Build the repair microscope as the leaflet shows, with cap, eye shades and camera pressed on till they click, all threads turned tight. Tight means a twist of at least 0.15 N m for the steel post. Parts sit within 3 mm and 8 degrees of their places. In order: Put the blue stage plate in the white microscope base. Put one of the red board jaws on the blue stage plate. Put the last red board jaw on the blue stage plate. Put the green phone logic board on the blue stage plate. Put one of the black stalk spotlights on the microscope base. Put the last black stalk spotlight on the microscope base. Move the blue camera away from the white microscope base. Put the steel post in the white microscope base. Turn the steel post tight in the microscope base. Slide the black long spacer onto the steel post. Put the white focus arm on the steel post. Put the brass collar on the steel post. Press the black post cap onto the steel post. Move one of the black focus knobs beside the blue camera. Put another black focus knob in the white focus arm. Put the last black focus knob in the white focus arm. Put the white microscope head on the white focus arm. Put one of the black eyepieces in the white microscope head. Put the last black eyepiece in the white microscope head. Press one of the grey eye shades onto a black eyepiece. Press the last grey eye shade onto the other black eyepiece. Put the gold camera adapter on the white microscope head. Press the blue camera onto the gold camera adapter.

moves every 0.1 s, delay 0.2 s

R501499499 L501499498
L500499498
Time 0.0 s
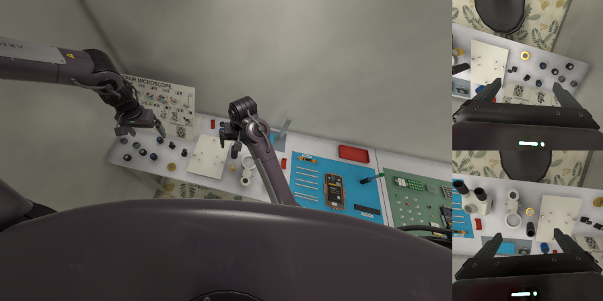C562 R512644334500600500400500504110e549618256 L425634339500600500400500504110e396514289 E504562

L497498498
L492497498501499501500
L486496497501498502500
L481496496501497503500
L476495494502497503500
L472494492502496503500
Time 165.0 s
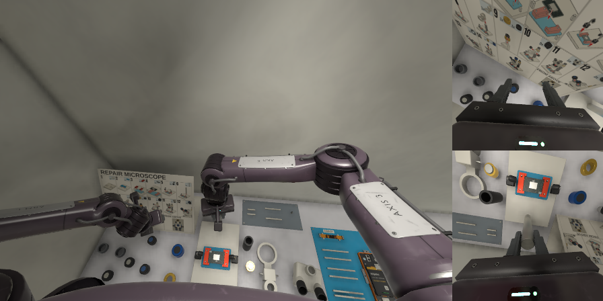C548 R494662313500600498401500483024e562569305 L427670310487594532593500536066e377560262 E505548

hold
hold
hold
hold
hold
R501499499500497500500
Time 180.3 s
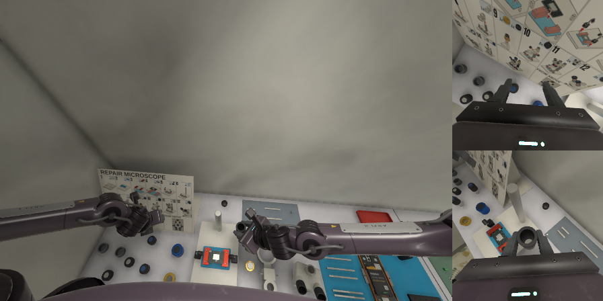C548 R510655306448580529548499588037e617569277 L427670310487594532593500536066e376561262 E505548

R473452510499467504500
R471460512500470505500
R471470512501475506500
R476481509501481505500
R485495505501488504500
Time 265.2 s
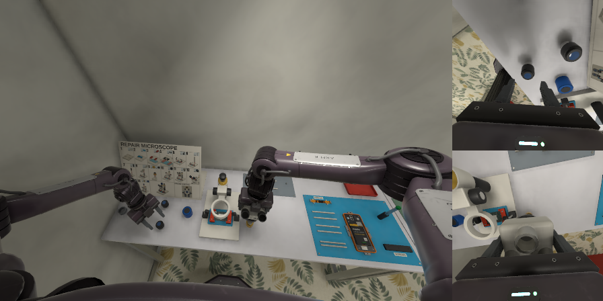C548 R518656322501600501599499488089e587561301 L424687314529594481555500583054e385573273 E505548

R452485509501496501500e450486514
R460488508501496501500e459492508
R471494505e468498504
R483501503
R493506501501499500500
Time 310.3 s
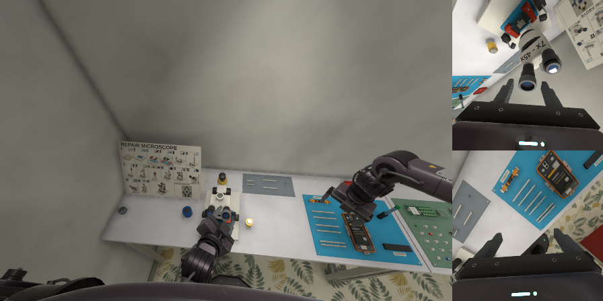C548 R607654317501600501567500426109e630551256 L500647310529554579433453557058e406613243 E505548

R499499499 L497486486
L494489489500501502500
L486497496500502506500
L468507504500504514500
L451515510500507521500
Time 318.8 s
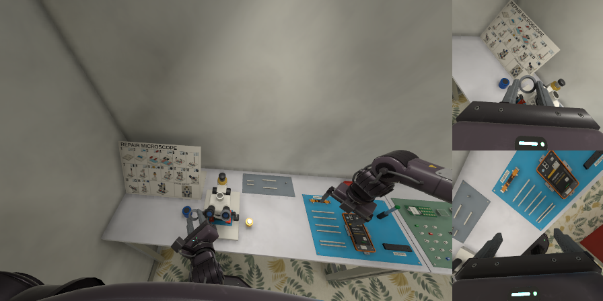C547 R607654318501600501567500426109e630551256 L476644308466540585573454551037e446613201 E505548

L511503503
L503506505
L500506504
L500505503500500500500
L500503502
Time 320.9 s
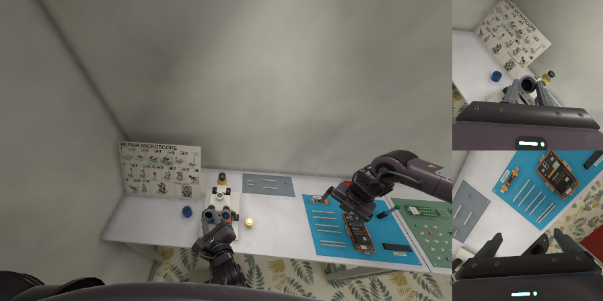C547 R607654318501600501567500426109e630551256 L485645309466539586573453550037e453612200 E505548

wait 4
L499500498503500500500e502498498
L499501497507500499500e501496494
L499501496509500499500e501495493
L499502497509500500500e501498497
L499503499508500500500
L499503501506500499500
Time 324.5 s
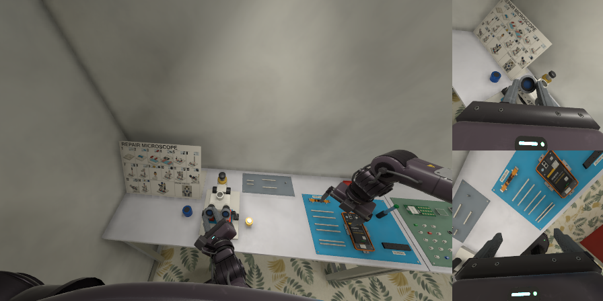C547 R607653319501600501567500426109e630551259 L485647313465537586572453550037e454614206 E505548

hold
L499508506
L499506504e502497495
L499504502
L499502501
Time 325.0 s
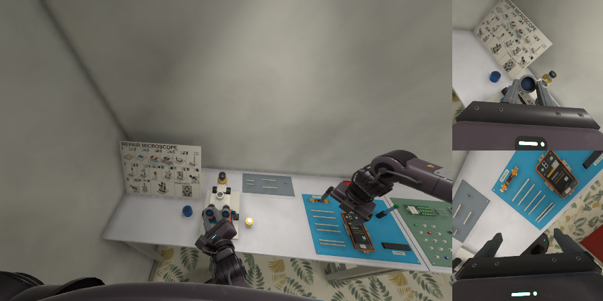C547 R607654318501600501567500426109e630551258 L485648312465537586573453550037e455614205 E505548

hold
hold
hold
R499497500 L499500499500500500500
hold
hold
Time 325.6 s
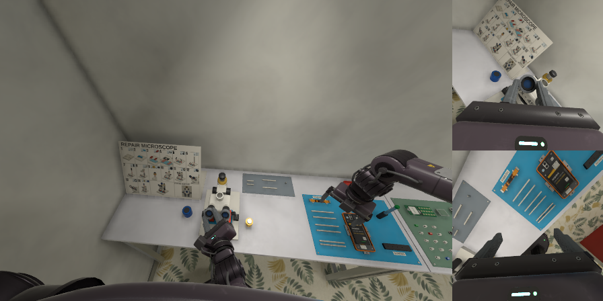C547 R607653318501600501567500426109e630551257 L485648312465538585573453551037e455613203 E505548

hold
R499497498
hold
hold
hold
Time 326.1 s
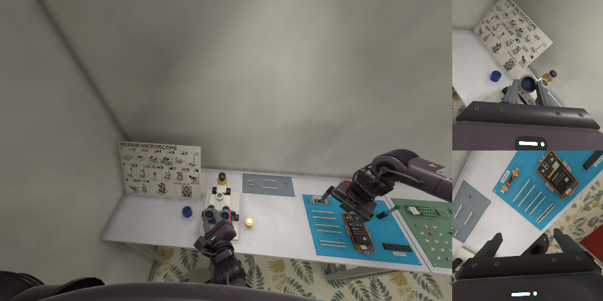C547 R607652318501600501567500426109e630551256 L485648311465539585573454551037e455613202 E505548

R498499499501500499460 L499499498500500500513
R498499499501500499460
R499499499500500500460
hold
R499499499500500500460
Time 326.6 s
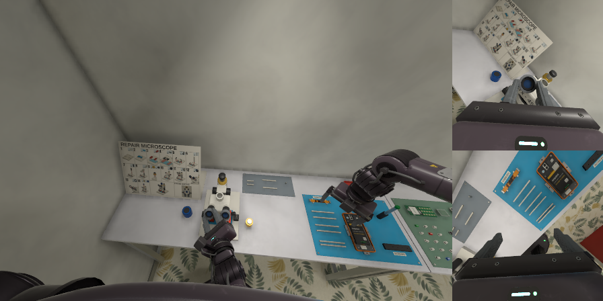C547 R607652318502600501567500426098e630551256 L485648311465539585573454551043e455613202 E505548

R499499499500500500463
hold
L498500500
hold
hold
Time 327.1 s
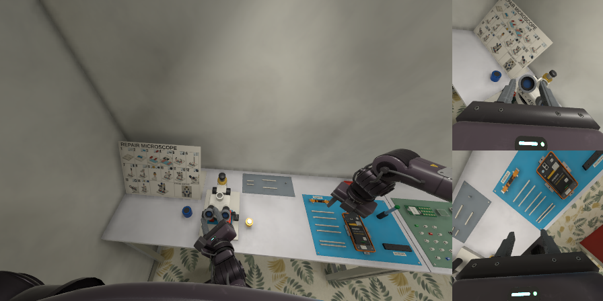C547 R607652318502600501567500426054e630551256 L485648311465539585573454551050e455613202 E505548

R497501499500499500500 L499499498
R492508499500496501500 L499496496
R485514499501491501500 L499493493
R473515500502483502500 L499487488499501500500
R462514502503476503500 L498484485e499490485
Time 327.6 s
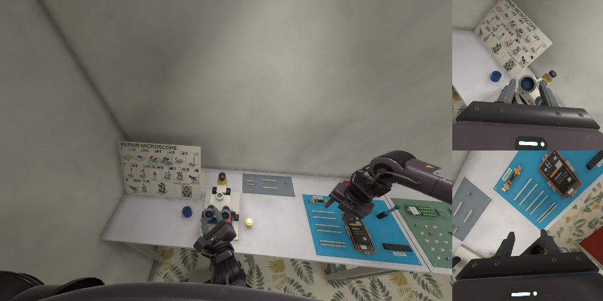C547 R604656318501600502572501431054e629552257 L485646310465539585573454551050e454613201 E505548

R451515503505469504500 L495488489e502490485
R443517503506464504500 L490494498500500500500e499494491
R442519503507462504500 L475497510498502500500e486500498
R441519505508462504500 L460498519495504500500e469505505
R440519504509462503500 L450499521493506500500e456506510
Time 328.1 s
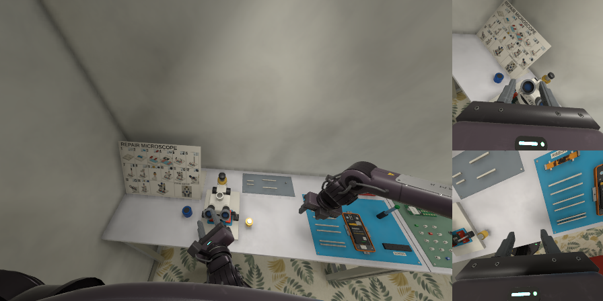C547 R577665319491599508598511484054e625555268 L479641308467541585574455550050e451609196 E505548

R440518503510463502500 L446499520492508500500
R440519502511463501500e475513531 L444500516490510501500
R444518502511464501500 L446499511489511501500e438483505
R453515502510470501500 L452499506489511500500e437473503
R462512501509476501500 L458499503490511500500e433461505
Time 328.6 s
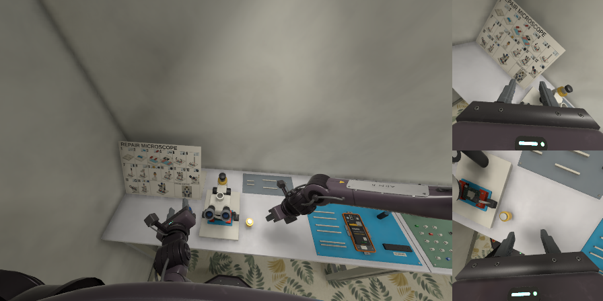C548 R543677320478596515580509559054e613562284 L449641317482556581583464543050e422606199 E505548

R469510502508480500500 L462499502491511501500e432449509
R477509501505486500500 L467498500491511501500e444445510
R484508501504490500500 L471498499492510500500
R488507500504491500500 L473498498492510499500
R492507499503494500500 L471498497491512499500
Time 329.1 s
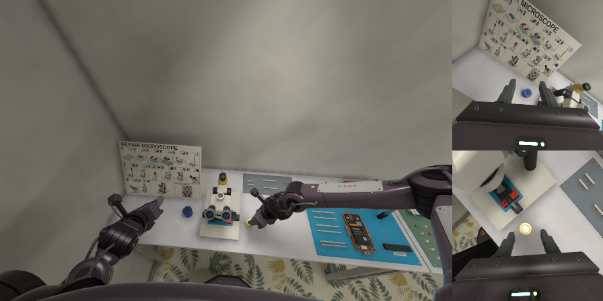C548 R530683321473595518560502580054e604567291 L432640318496568573590471532050e392580201 E505548

R497508499 L466497494490514500500e493485501
R499507499 L464495492489515499500e500500500
L469494489489515499500e501509504
L476493490491513499500e500511508
R501500499 L485494492494510499500e499508508
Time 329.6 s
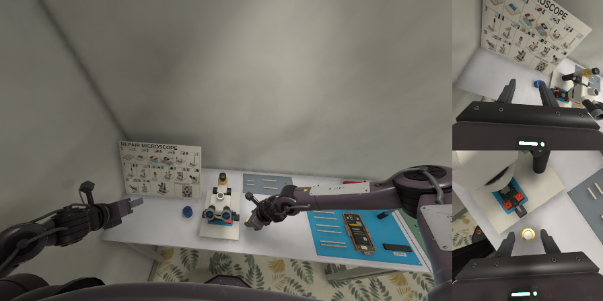C548 R527686321472594519556500583054e601570293 L414639314515580557595473513050e388574201 E505548

L493496495497506499500e498504507
R501500498500499500500 L499498497499503500500e498502505
L501499498
L501499499
hold
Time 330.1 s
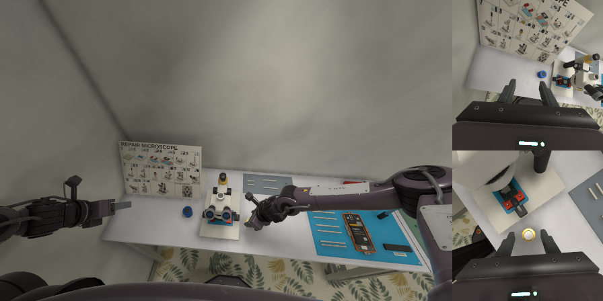C548 R527686321472594519555500584054e601569293 L410637312522583551596472505050e388576202 E505548

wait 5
R503499499 L502498499
R504500499 L503498498
L503499498
hold
hold
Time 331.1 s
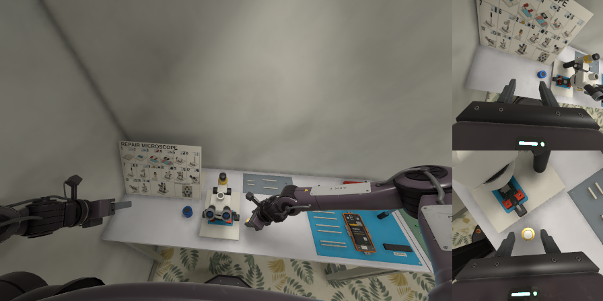C548 R528686321472594519555500584054e602569292 L410637312522583551596472505050e388576203 E505548

R501505499e500508497 L501499499
R501513499e500515493
R502520498
R501523498
R501521499
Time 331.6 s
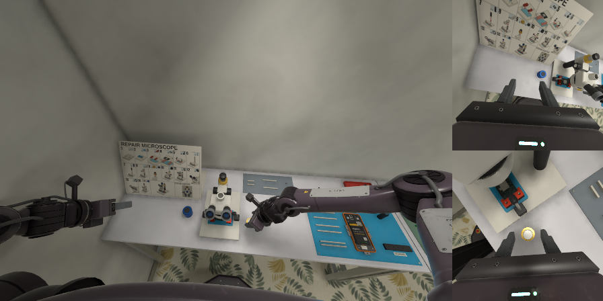C548 R528691321472594519555500583054e601575291 L410637312522583551596472505050e388576203 E505548

R501515499
R500507499
hold
R501499499
hold
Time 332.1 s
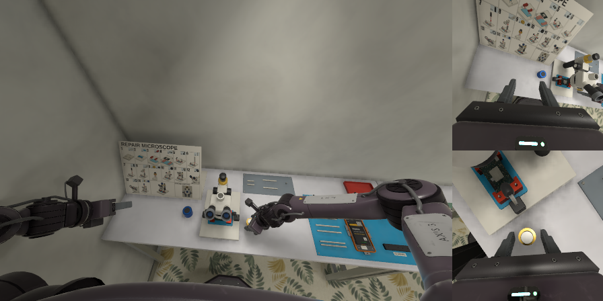C548 R528699321472594519555500584054e598579290 L410637312522583551596472505050e388576203 E505548

R501500499500500501460
R501500499500500501460
R501500499500500500460
R501499499500500500460
R501499499500500500464
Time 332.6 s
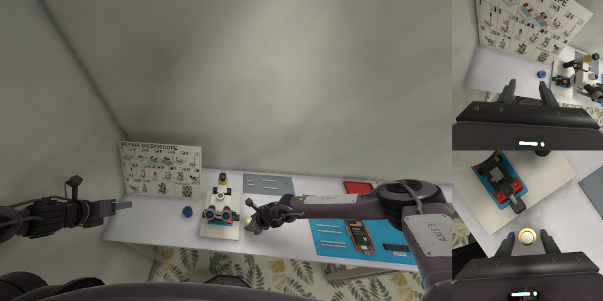C548 R528699321471594519555500584043e598579290 L410637312522583551596472505050e388576203 E505548

hold
R500498499
R500493499
R500486500
R499474501500495499500
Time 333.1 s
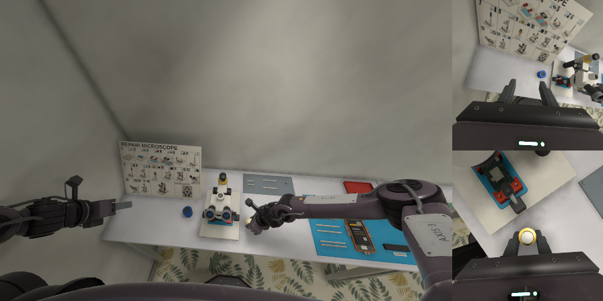C548 R528697321471594518555500584032e599578290 L410637312522583551596472505050e388576202 E505548

R497463502500488498500
R492452504500480497500
R487446505500474496500
R482443506499470496500
R478444506499468497500
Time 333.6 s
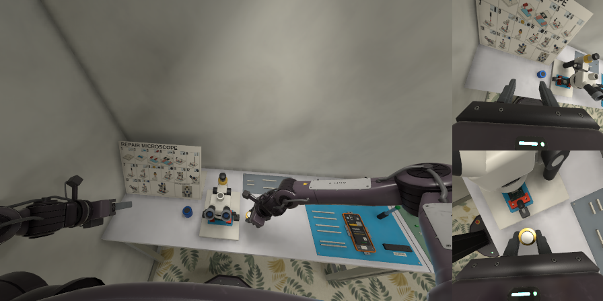C548 R524676323471595511530498595032e600564295 L410637312522583551596472505050e388576203 E505548

R473446507499466498500e473460519
R469449507499465499500
R466454509499465501500
R463461510499466502500
R464471509499470503500
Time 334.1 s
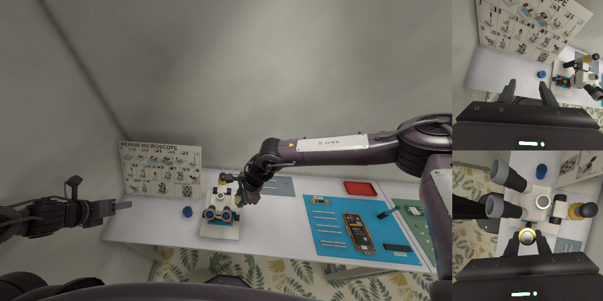C548 R507646328473596489461499592032e586544303 L410637312522583551596472505050e389576202 E505548

R469482508499476503500
R480495506499485502500
R490505503500492502500
R497508500
R501507499
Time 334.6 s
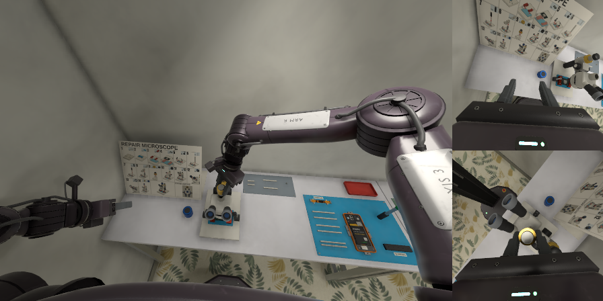C548 R495641331475595479433499575032e569539307 L411637312522583551596472505050e389576202 E505548

R502506499
R501504499
hold
hold
hold
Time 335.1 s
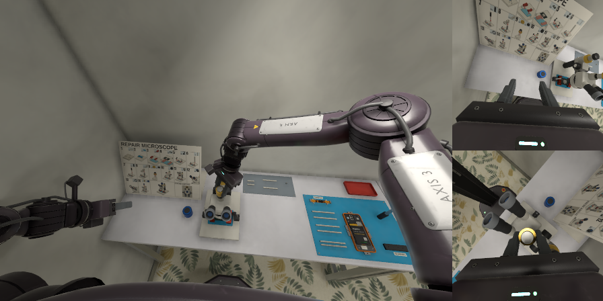C548 R494644331475595480433498574032e568541307 L410637312522583551596472505050e389576202 E505548

hold
hold
hold
hold
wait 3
R502500499500499500500
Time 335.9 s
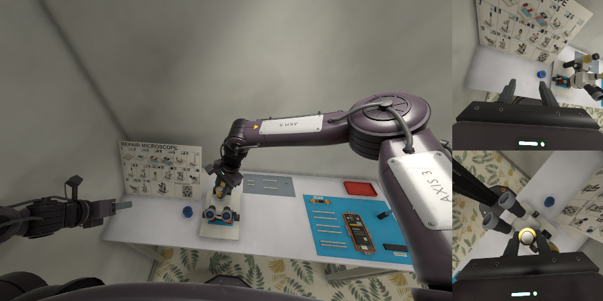C548 R494644331475595480433498574032e568541307 L411637312522583551596472505050e389576202 E505548

R502501500
R501503500
R501504499
R501504498
R501504498
R501504498
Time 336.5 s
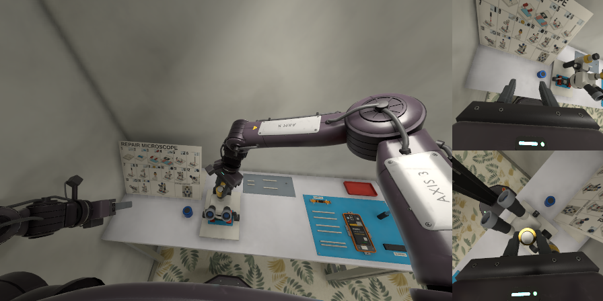C548 R495646331475595479433498574032e567542308 L411637312522583551596472505050e389576202 E505548

R501504499
R501504499
R501505499
R501505499
R501504499
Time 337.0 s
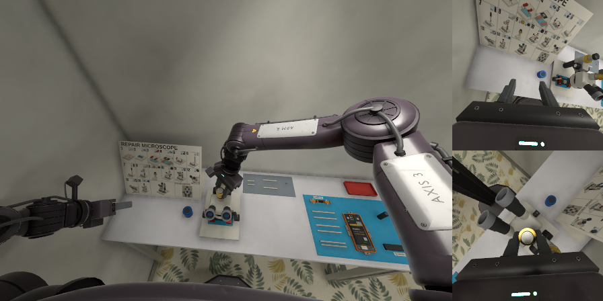C548 R495649331475595479432498574032e566544308 L411637312522583551596472505050e389576202 E505548

R501504499
R501503499
R501501499
hold
hold
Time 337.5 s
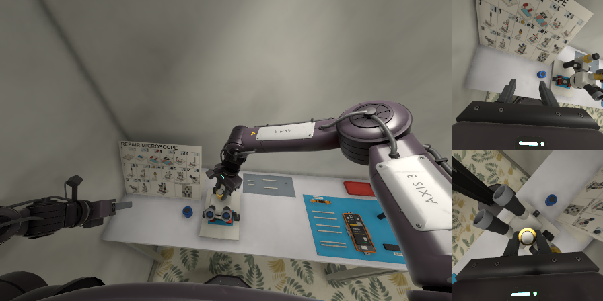C548 R494651332475594479432498574032e566545308 L410637312522583551596472505050e389576202 E505548

R501499499
hold
hold
hold
R501499499500500500521 L501499499500500500517
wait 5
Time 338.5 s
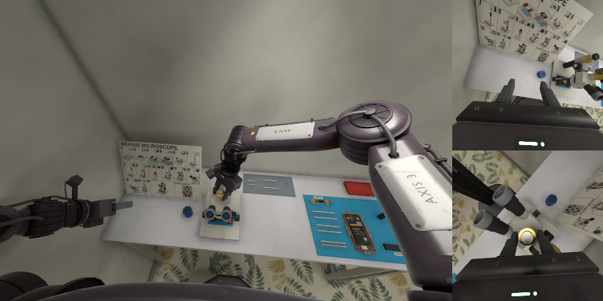C548 R494651332475595479432499574053e566545308 L411637312522583551596472505067e389576202 E505548

R501497498 L502500498499499499500
R501492498 L502501499498496498500e499505505
R502485498 L503502501497491496500e502512508
R502475498 L505503502494485493500e504521513
R507472499500504499500 L507505504491479490500e502523519
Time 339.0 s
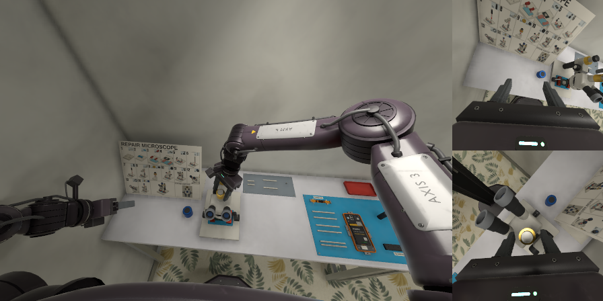C548 R495648331475595479433499574053e567543308 L411638312521584550594469512067e389579204 E505548

R521481500501514497500 L509508505488473488500e495513525
R536490502501524495500 L510509506487469488500e486498528
R548496504501531495500 L512510506487468488500e485494530
R555498505501535495500 L512511506487466488500
R556499504501537496500 L512511506487465488500
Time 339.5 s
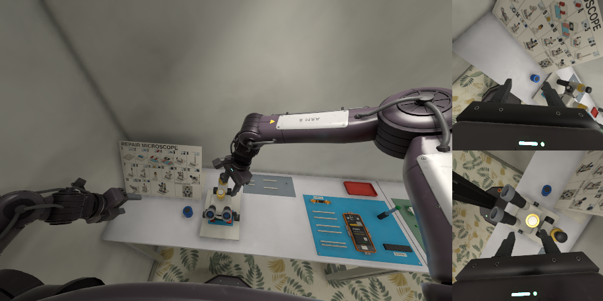C548 R509639333476596489460501592053e583538304 L416643316517589541566459562067e386584215 E505548

R555499504502537497500 L513512506488465489500
R554499504502537498500 L514514507488465490500e487488539
R554498504502537499500 L515516507489465491500e490489540
R555499505503537501500 L516517507489464491500e499503538
R554499504503536502500 L519519507489464492500e505510538
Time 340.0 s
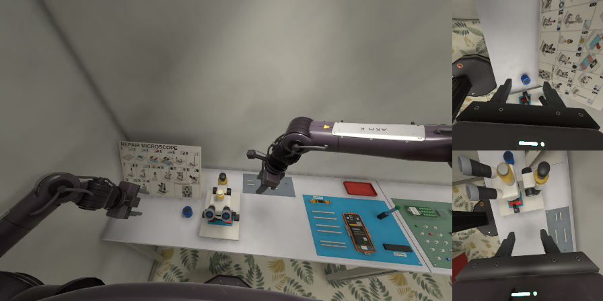C548 R538638337479597509530498595053e607540290 L422651321512595530503469595067e380581234 E505548

R551498503503533503500 L521521507490463493500e510513538
R544498503503528504500 L523523507490463494500e514517537
R534499502503523504500 L525526507490464495500e518518537
R525499502502517503500 L525527508491463496500e522519536
R516499501501511502500 L526529508492462497500e525520533
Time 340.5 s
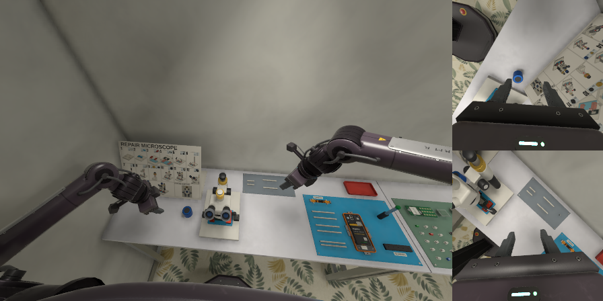C548 R563638340483595525578498563053e623543273 L433663326508598518438491578067e384588254 E505548

R509499500501506501500 L526530508492463498500e527518532
L524529507492463499500e530520528
L521527506493464499500
L519524504494466500500
L515520503495470501500
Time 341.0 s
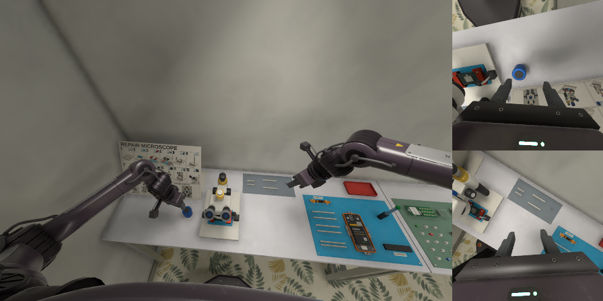C548 R568638340484595528584499554053e625544268 L446680331503600506402501518067e399599268 E505548

L511518502496477501500
L507516501498484501500
L503512500499492500500
L500509499
hold
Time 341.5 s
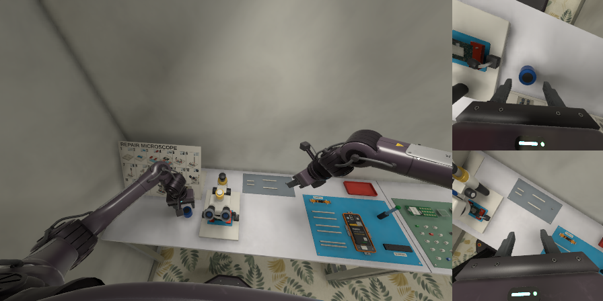C548 R568638340484595528584498554053e625544268 L451690332500600500402500480067e409605272 E505548

hold
hold
R500500499
hold
hold
hold
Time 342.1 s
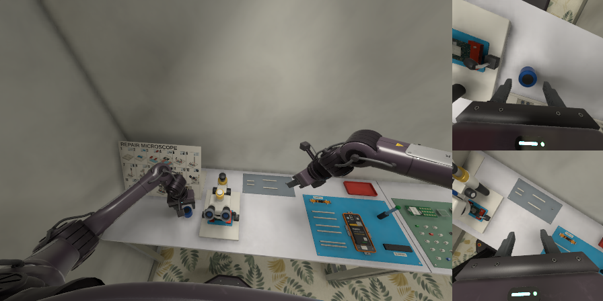C548 R568638341484595528584498554053e625544269 L452691333500600500402500480067e409605272 E505548

hold
hold
R498498499 L499499499
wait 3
L499503499
L499508499
